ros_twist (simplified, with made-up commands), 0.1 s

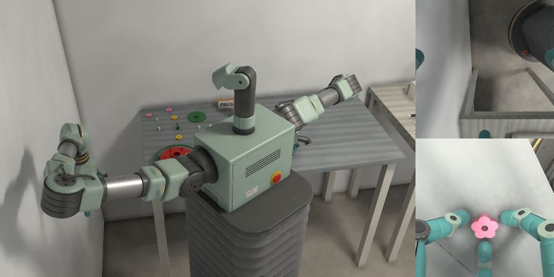R 253 -499 15, 0 -1 -100, 10 100 0, 42, tips 0 -29 147, 25 15 147, -25 14 147. L 303 422 317, 0 0 -100, 0 -100 0, 142, tips 0 82 147, 71 -41 147, -71 -41 147. Base. Camera -778 765 1352, 63 -49 -61, -63 -78 -2

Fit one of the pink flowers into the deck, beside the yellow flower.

right_twist: {linear: {x: 0.000, y: 0.000, z: 0.000}, angular: {x: 0.00, y: 0.00, z: 0.00}}
right_gripper: {position: 0.032}
right_thumb: {thumb_x: 0.000, thumb_y: 0.000, thumb_z: 0.000}
right_index: {index_x: 0.000, index_y: 0.000, index_z: 0.000}
right_middle: {middle_x: 0.000, middle_y: 0.000, middle_z: 0.000}
left_twist: {linear: {x: 0.000, y: 0.000, z: 0.000}, angular: {x: 0.00, y: 0.00, z: 0.00}}
left_gripper: {position: 0.142}
left_thumb: {thumb_x: 0.000, thumb_y: 0.000, thumb_z: 0.000}
left_index: {index_x: 0.000, index_y: 0.000, index_z: 0.000}
left_middle: {middle_x: 0.000, middle_y: 0.000, middle_z: 0.000}
cmd_vel: {linear: {x: 0.000, y: 0.000}, angular: {z: 0.00}}
